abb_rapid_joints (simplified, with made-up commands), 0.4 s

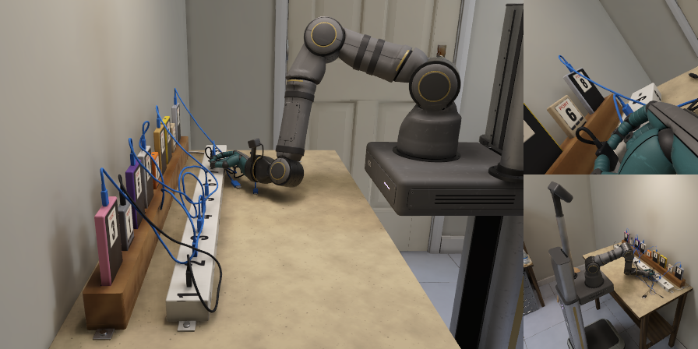R joints 21 65 23 111 29 -89 63, 563 -99 872, 99 -5 -14, -5 -100 2, 4, tips 17 27 91, 15 51 93, 5 38 52. Torso joints 565. Base. Camera 473 1068 1243, -3 -94 -33, -100 3 1
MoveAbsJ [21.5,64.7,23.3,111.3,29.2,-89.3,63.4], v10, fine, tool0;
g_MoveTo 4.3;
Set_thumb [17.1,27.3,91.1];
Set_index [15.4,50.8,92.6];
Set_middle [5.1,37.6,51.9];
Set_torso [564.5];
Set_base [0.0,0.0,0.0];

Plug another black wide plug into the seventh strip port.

MoveAbsJ [21.0,66.5,22.8,110.0,28.8,-89.3,63.7], v20, fine, tool0;
g_MoveTo 0.0;
Set_thumb [18.1,49.1,77.1];
Set_index [19.9,29.0,76.8];
Set_middle [5.1,37.8,52.2];
Set_base [0.0,-0.2,0.0];
